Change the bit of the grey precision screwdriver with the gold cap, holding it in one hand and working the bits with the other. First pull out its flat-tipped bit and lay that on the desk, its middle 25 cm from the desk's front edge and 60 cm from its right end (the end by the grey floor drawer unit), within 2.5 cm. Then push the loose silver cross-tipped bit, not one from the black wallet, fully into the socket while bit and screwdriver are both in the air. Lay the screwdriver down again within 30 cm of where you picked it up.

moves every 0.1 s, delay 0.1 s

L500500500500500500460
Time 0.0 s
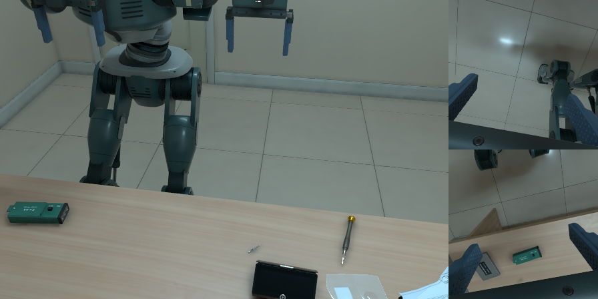C536 R420587460500600500598500482110e348543479 L519595467500600500402500517110e557544531

L503504495500500500460
L509509488499501499460
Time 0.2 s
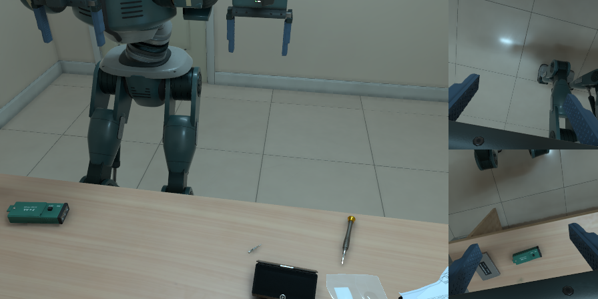C536 R420587461500600500598500482110e349543479 L519595467500600500402500517102e557544531

L516516479498503499460
L522521470497504499461
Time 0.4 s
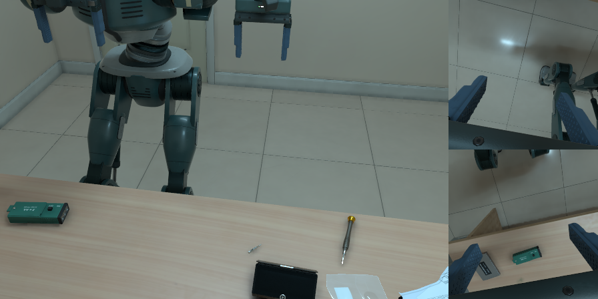C536 R420587461500600500598500482110e349543479 L521598463501600499402501519084e558545530

L525525466496504498500
L526527464496503497500
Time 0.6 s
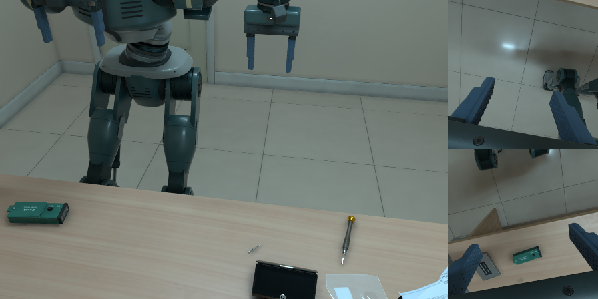C536 R420587461500600500598500482110e348543479 L526602456501600497402502522066e559547526

L526526464496503498500
L526526463496504498500
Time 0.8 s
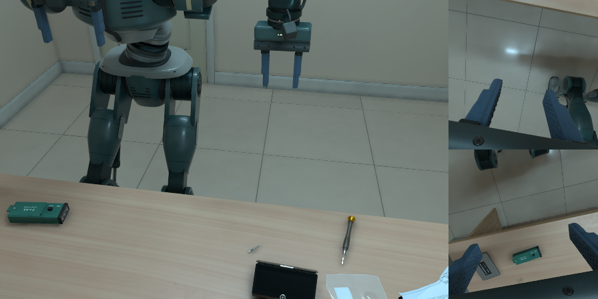C536 R420587461500600500598500482110e348543479 L531608448503600494403504524050e560551522

L526526464496504497500
L526526464496504497500
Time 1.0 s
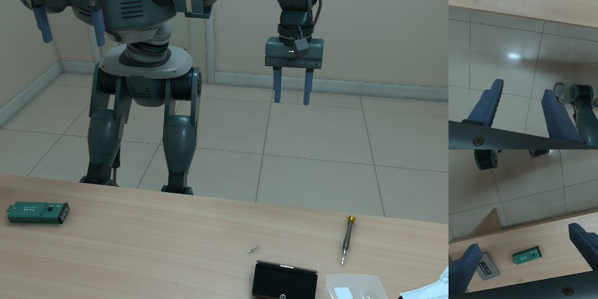C536 R420587461500600500598500482110e348543479 L537614440504600491404506527050e561557517

L526526464496504498500
L526526465496504498500
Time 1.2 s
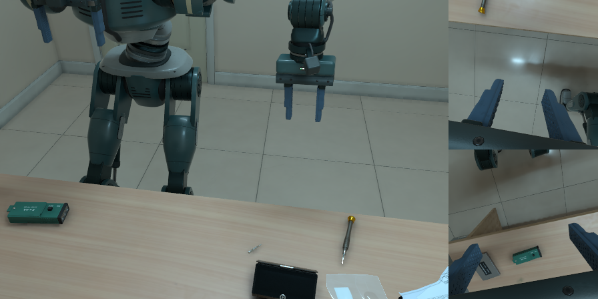C536 R420587461500600500598500482110e348543479 L543619432505599488405508529050e562566512

L526526465496504498500
L526526463496504498500
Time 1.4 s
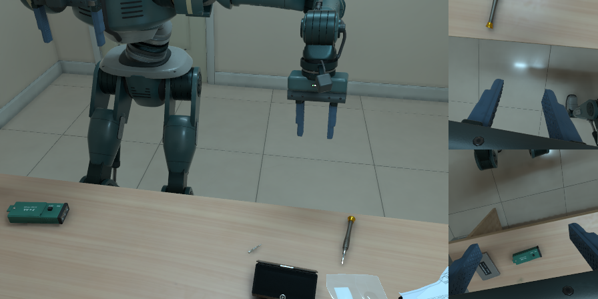C536 R420587461500600500598500482110e348543479 L548625425505599485406510532050e561578507

L525526464496504497500
L525526464496504497500
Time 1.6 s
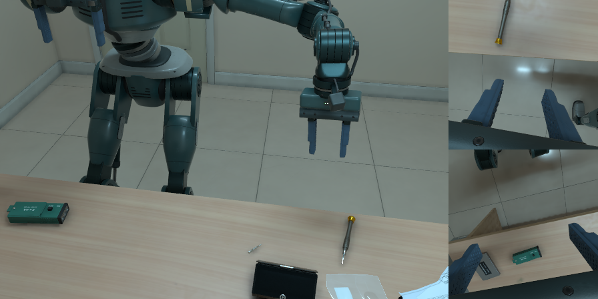C536 R420587460500600500598500482110e348543479 L554631417506598483407511535050e558589501

L524523466496503498500
L521520470497503498500
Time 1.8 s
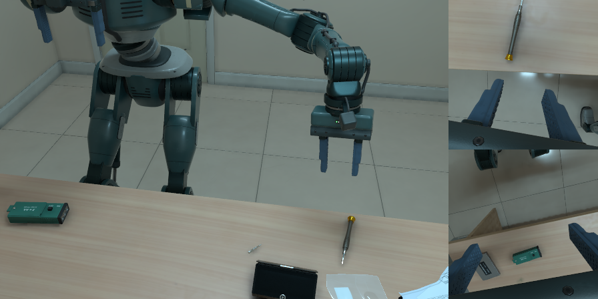C536 R420587461500600500598500482110e348543479 L559636409507598480408514537050e554594496

L516516476497503498500
L512511482497502498500
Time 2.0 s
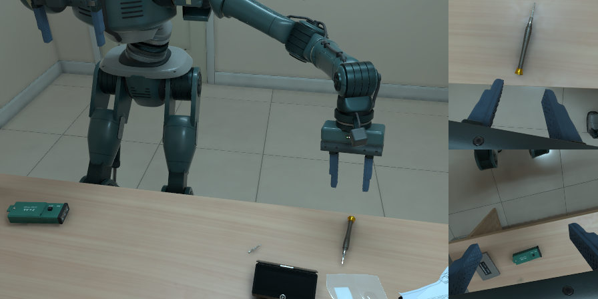C536 R420587460500600500598500482110e348543479 L563641403507597478409515539050e550598490

L508506489
hold
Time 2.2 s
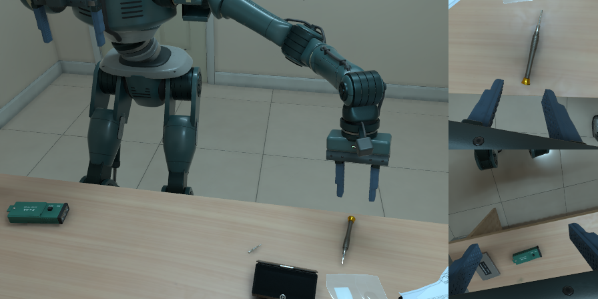C536 R420587460500600500598500482110e348543479 L565643400508597477410517539050e548599486

hold
hold
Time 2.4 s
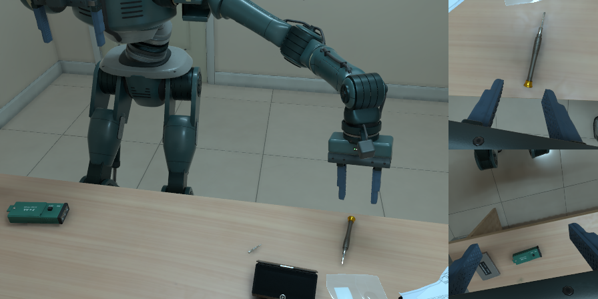C536 R420587460500600500598500482110e348543479 L566643399508597476410517539050e547599485

L500501498500500500472
L497505491499500500500
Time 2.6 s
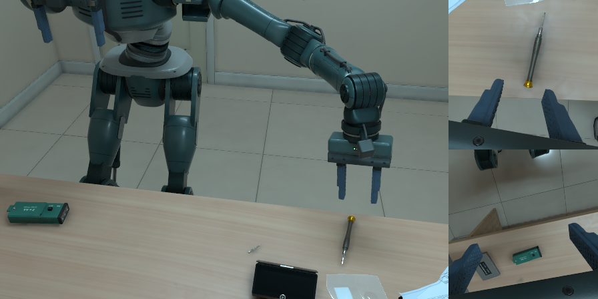C536 R420587461500600500598500482110e348543479 L566643399508597476410517539048e547599486

L493510484
L490513478498500500500
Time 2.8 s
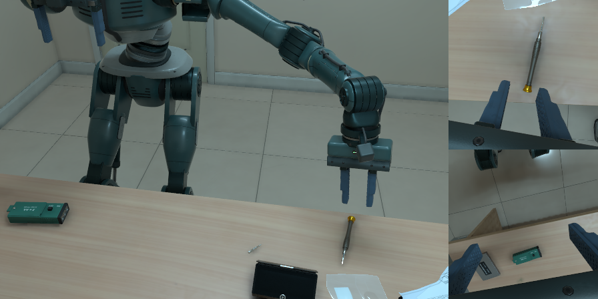C536 R420587461500600500598500482110e348543479 L565644397508597475410517539030e546599484

L489516475
L489518475498500500500
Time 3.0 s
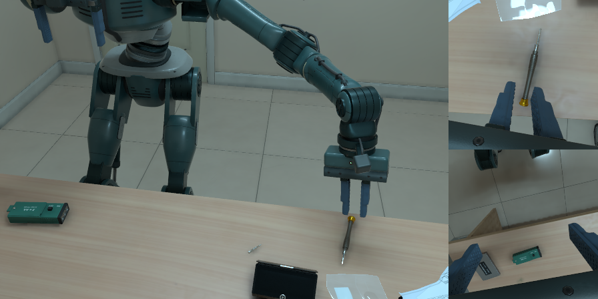C536 R420587461500600500598500482110e349543479 L562647392508596474410518539022e543600480

L490519476
L494520484498500499500
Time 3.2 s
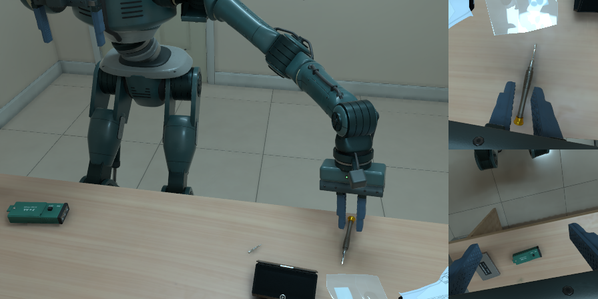C536 R420587460500600500598500482110e349543479 L560652386507596473410518539022e538601475

L496520491
L499513497
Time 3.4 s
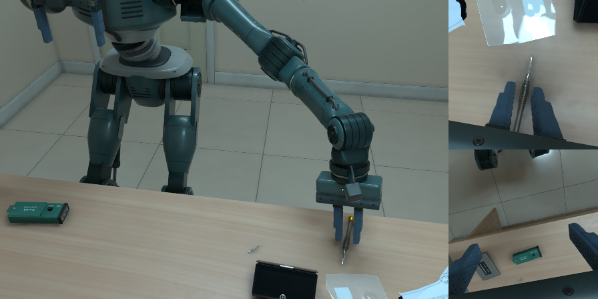C536 R420587460500600500598500482110e349543479 L559656383508596472410519539022e533601471

hold
hold
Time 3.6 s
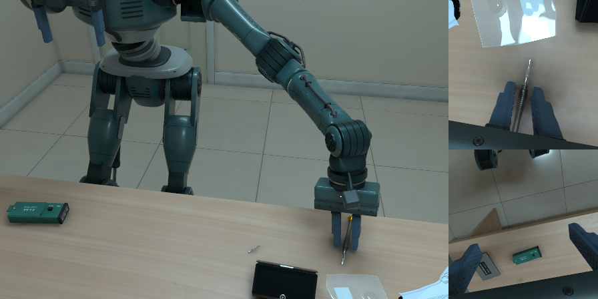C536 R420587460500600500598500482110e349543479 L558658382508596472410519538022e531601470

hold
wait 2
L500502500
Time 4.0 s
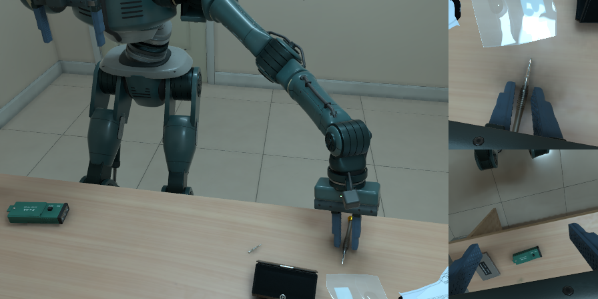C536 R420587460500600500598500482110e348543479 L558658382508596472410519538022e532601470

L500504500
L500505500
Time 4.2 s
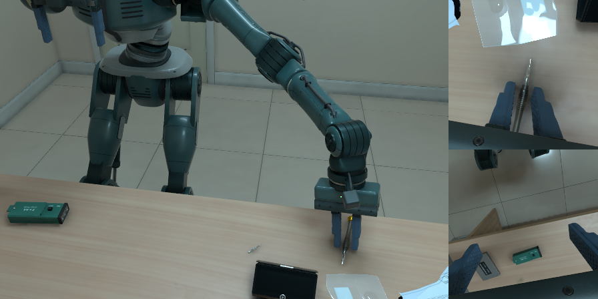C536 R420587461500600500598500482110e348543479 L558659382508596472410519538022e531601470

L500506500
L500500500
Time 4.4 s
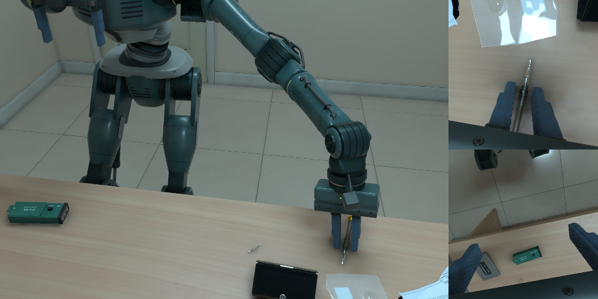C536 R420587461500600500598500482110e348543479 L558659382508595471410519538022e531601469

hold
hold
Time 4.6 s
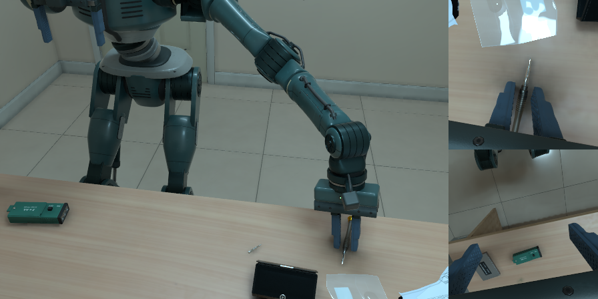C536 R420587460500600500598500482110e348543479 L558659382508596472410519538022e531601469

hold
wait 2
L500500500500500500478
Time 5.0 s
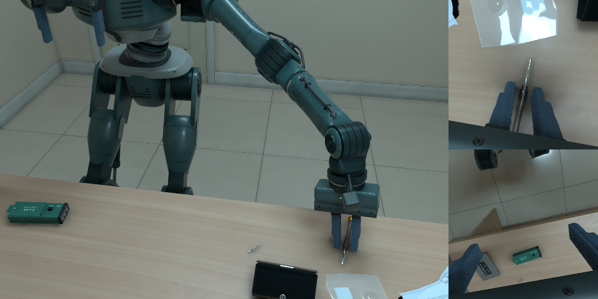C536 R420587461500600500598500482110e348543479 L558659382508596472410519538022e531601469

hold
hold
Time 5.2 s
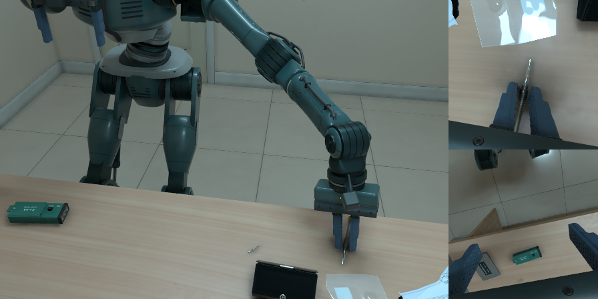C536 R420587461500600500598500482110e349543479 L558659382508596472410519538012e531601469

hold
hold
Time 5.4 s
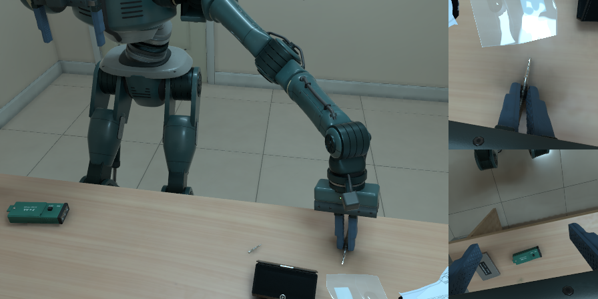C536 R420587461500600500598500482110e349543479 L558659382508596472410519538010e531601469

hold
R501503497504505499460 L500489500
R503507492508511497460 L500477500
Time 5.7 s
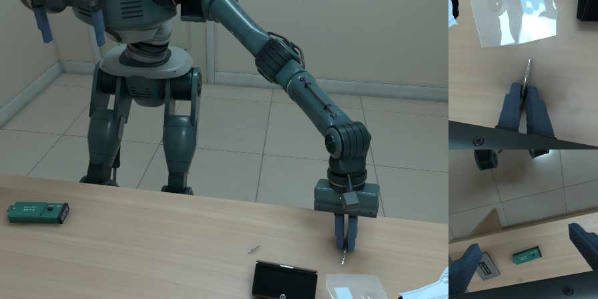C536 R420587460501600501598500482110e349543479 L558659383508596472410519538010e531601469

R506511488513517495460 L498464500500499501500
R508513485517521494460 L493456501499497502500
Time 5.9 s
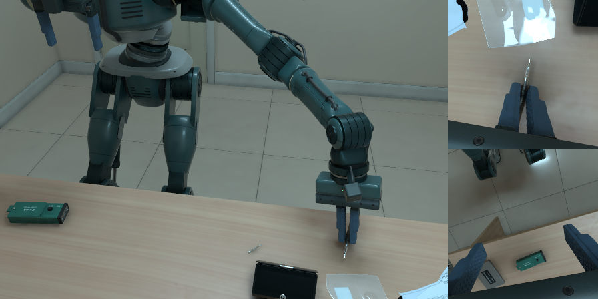C536 R421589458504600508596499471094e349545478 L558652383508596472410519538010e533601470

R508514484518522494460 L480461504498493506500
R509514483518523494460 L465472508498489510500
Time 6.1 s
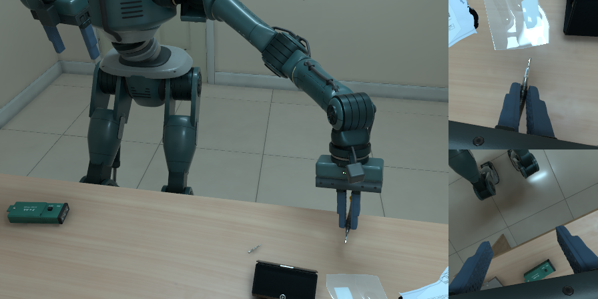C536 R422592455511597521590499456076e350549476 L556642383507595471408518535010e535599472

R509514482518524493461 L455484510498486513500
R509513482518523493500 L451493511497485515500
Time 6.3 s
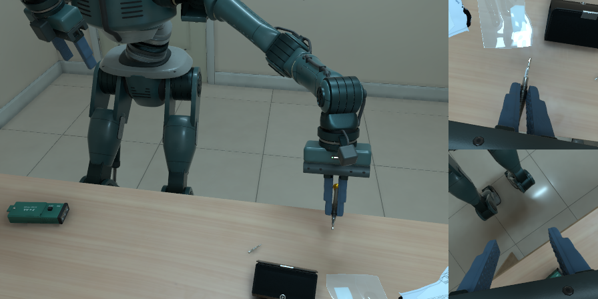C536 R424595451520593531580502441058e351554474 L548637385502595470404511526010e538600474

R509513482518523494500 L448497512496484516500
R510512481518523494500 L447498512496484516500
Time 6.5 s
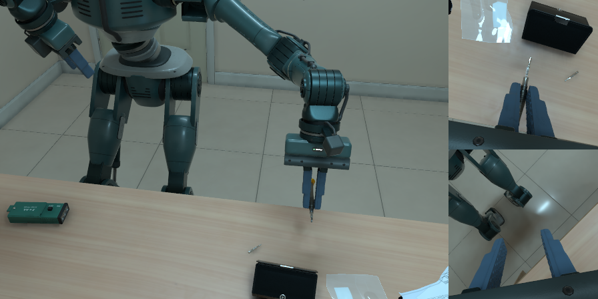C536 R426597447531587539569507428040e352559473 L537636388495594467401500515010e539603478

R510512480518523494500 L447497511497484516500
R510512480518523493500 L447497511497484516500e498517511
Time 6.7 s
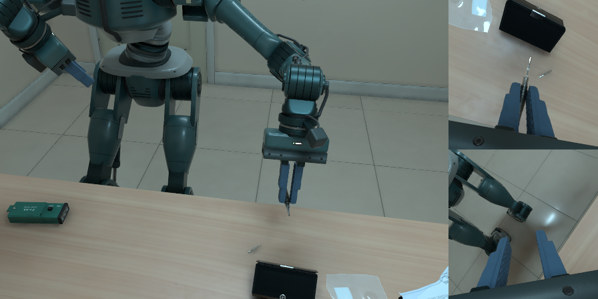C536 R428600443542579544556515419032e353564471 L526635391489592463401489503010e540608481

R510512480518524493500 L448497511497483516500
R510512479518524494500 L448497511496483515500
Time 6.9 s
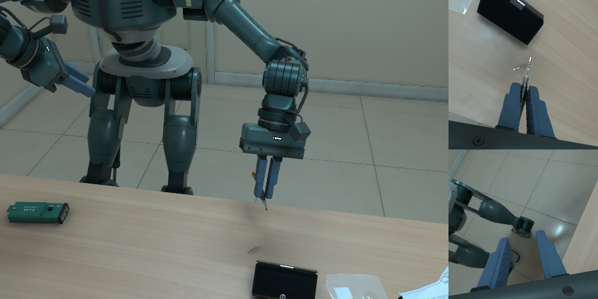C536 R430603438554570546543524413032e354569471 L515634394483590460403478491010e539611484

R510512478518523494500e501518500 L448496511496484515500
R510512478518523493500 L448496511496484516500
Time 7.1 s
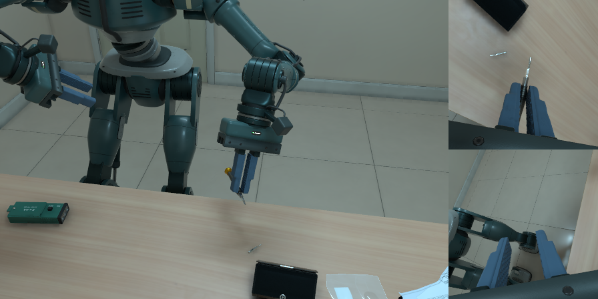C536 R432605434566561544528535411032e354574470 L504633396479587455408467480010e538616486

R509511477517523493500 L450496511497484515500
R508511476518524494500 L450496511497484515500
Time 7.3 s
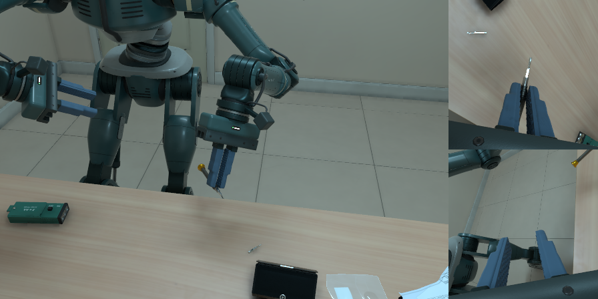C536 R434608429576551540515546412032e354578470 L493632399475582449416456470010e535620487

R508512476518524494500 L450496511496484515500
R508513476518524494500 L450495511496484515500
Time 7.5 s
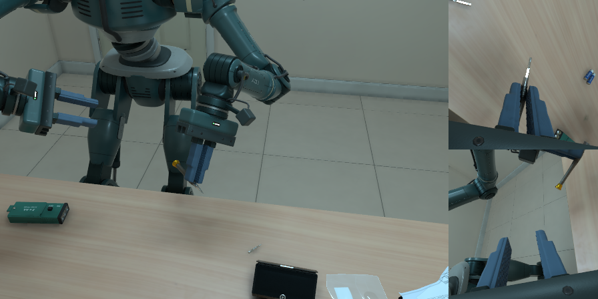C536 R436610423585543532502557418032e354582471 L482631401472578444425446461010e530625488

R508512476518523494500 L456495509497486513500
R508512475518523493500 L463497508497488511500
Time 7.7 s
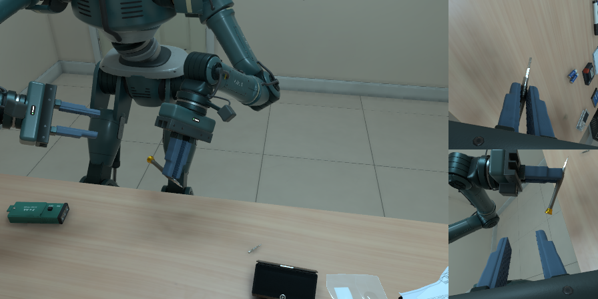C536 R437613418591535522491568427032e353587472 L471630404471574439437437455010e524631489

R507512474518524493500 L471498507498491509500
R506513475518523494500 L480498505499494506500
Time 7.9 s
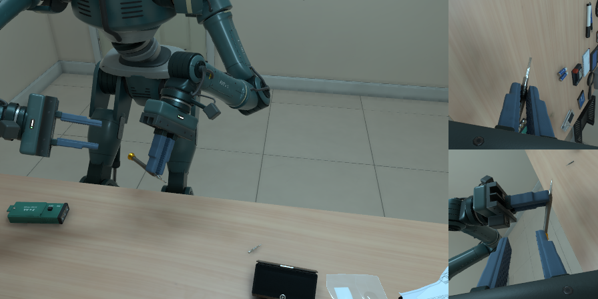C536 R439616412596528510484578440032e353591473 L464630406470570435446432451010e518635490

R508514477518523494500 L490499502499497503500
R511515481517523494500 L497500500
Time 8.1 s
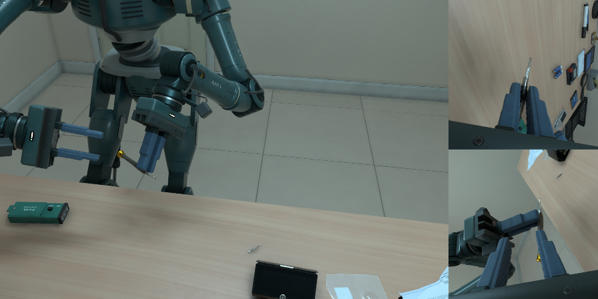C536 R440619407597523496478586455032e352595474 L460629407470569434450429449010e515637490

R516516495513517495500 L500500500500500500500
R522517509508511497500
